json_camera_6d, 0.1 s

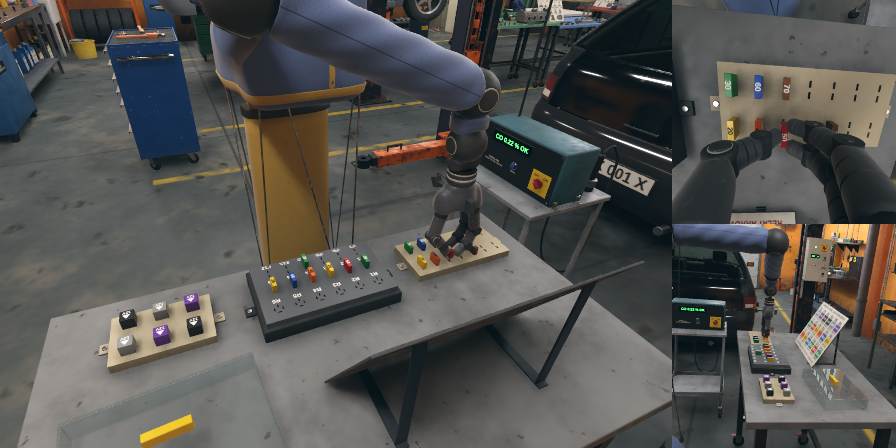R 269 52 913, 5 81 59, 93 -25 27, 2, tips 0 -13 175, 15 12 177, -15 13 177. Base. Camera 620, 0 -82 -57
{"arm": {"position": [0.269, 0.052, 0.913], "rotation": [-0.371, -0.533, 0.761, 0.927, -0.255, 0.274], "gripper": 0.002, "thumb": [0.000, -0.013, 0.175], "index": [0.015, 0.012, 0.177], "middle": [-0.015, 0.013, 0.177]}, "base": [0.000, 0.000, 0.000]}

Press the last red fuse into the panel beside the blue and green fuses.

{"arm": {"position": [0.259, 0.026, 0.893], "rotation": [-0.371, -0.533, 0.760, 0.927, -0.254, 0.274], "gripper": 0.000, "thumb": [0.000, 0.013, 0.161], "index": [0.015, -0.008, 0.168], "middle": [-0.015, -0.008, 0.168]}, "base": [0.000, 0.000, 0.000]}
